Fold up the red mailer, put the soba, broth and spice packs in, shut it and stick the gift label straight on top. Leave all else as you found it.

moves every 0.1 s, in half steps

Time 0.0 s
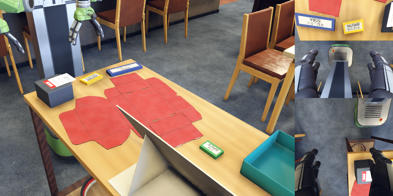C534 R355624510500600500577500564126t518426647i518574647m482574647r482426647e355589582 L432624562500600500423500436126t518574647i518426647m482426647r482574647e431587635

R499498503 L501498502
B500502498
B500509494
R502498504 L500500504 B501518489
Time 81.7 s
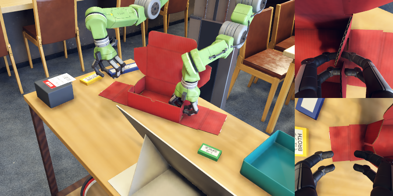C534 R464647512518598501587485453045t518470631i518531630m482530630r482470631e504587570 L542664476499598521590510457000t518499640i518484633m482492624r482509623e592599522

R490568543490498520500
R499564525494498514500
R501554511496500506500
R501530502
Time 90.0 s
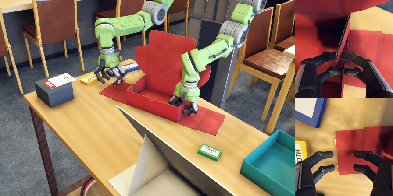C534 R464662521508600495586491450045t518470630i518531630m482530630r482470630e512597581 L542664476499598521589510456000t517498640i518483632m482492624r482509623e592598522

hold
R499514503
R500528504
R501528506
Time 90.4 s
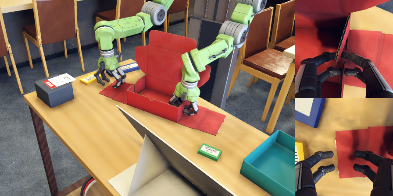C534 R464665521508600496586491450045t518470630i518531630m482530630r482470630e511597581 L542664476499598521589510456000t517498640i518483632m482492624r482509623e592598522

R502520504
R506510499
R513500494
R518500491r500500501
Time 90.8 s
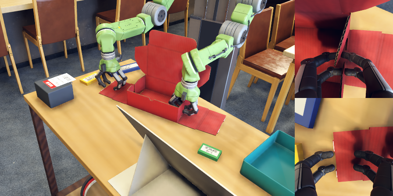C534 R466667521508600496586491450045t518470630i518531630m482530630r482470630e512598581 L542664476499598521589510456000t517498640i518483632m482492624r482509623e592598522

R518498491499502498500
R513496494493502486500
R510492497485500474500t500503500i500497499m500497499r500503499
R506486499480500468500t500506499i500494498m500494498r500506498
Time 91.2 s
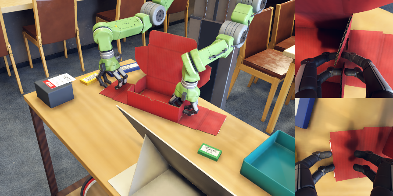C534 R467666520519598489584478451048t518465631i518529630m482529630r482469631e511598581 L542664475499598521590510456000t518499640i518483632m482492624r482509623e592598522

R506480499480500468500t500507499r500507498
R509472496487500478500r500506498
R514464493494500487500t500505499i500500501m500500501r500503499
R523460489498500496500t500504499i500502501m500502501r500501499
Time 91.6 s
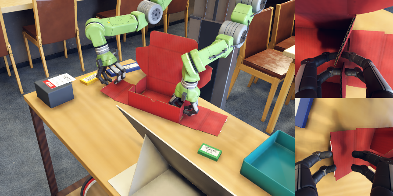C534 R468659519532593482581463454044t518465631i518526629m482525629r482474629e507596581 L542664475500598521589510456000t518499640i518483632m482492624r482509623e592598522

R532458484501502502500i500505502m500506502r500496501
R541460480503502505500
R538466482506500508500r500497501
R502474499508500512500
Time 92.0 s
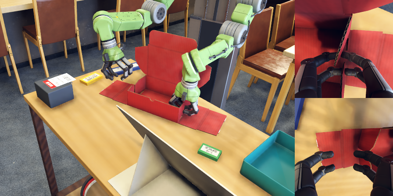C534 R475651515526595485582470452043t518470630i518530631m482530631r482470630e511595581 L542664475499598521590510457000t517498640i518483632m482492624r482509623e592598522

R464488522510500515500t500499500
R445512534510500515500
R446536531509500513500
R465558515508500507500
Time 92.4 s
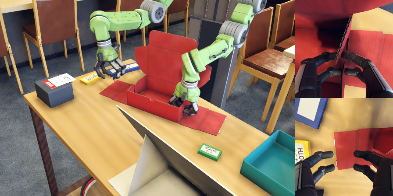C534 R464656521517598491585481451045t518469630i518530631m482531631r482470630e510595581 L542664476499598521590510457000t517499640i518483632m482492623r482509623e592598522

R487564495507500501500
R512550474510500497500
R529526459512500497500
R537508453511500495500
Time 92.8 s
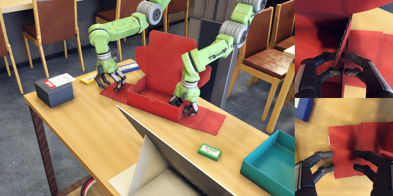C534 R467665515519598499584483449045t518469630i518530631m482531631r482470630e506595575 L542664476499598521590510457000t517499640i518483632m482492623r482509623e592598522

R539498452511500495500
R542492459506500495500
R545486469
R537476480
